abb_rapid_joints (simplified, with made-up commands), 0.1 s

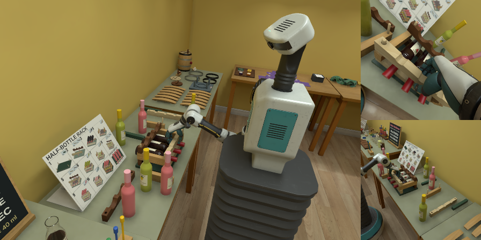R joints 1 12 114 13 -82 -2, 426 -272 128, -8 -3 -100, 99 13 -8, 34, tips 15 23 124, 21 73 125, 3 71 125, -12 70 122, -27 73 109. Torso joints 441. Base. Camera 137 825 902, 21 -85 -48, -96 -27 7
MoveAbsJ [1.2,11.9,114.4,12.9,-82.5,-2.5], v10, fine, tool0;
g_MoveTo 34.3;
Set_thumb [15.1,22.6,124.2];
Set_index [21.1,72.9,124.9];
Set_middle [3.5,71.0,125.4];
Set_ring [-12.4,70.4,121.5];
Set_little [-27.5,72.5,109.5];
Set_torso [440.8];
Set_base [0.0,0.0,0.0];

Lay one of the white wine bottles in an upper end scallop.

MoveAbsJ [1.7,12.2,115.4,13.1,-83.9,-2.1], v40, fine, tool0;
g_MoveTo 33.8;
Set_thumb [15.3,21.8,124.2];
Set_index [21.1,70.8,124.9];
Set_middle [3.5,71.6,125.3];
Set_ring [-12.4,71.4,121.5];
Set_little [-27.4,73.5,109.4];
Set_base [0.0,-0.1,0.0];
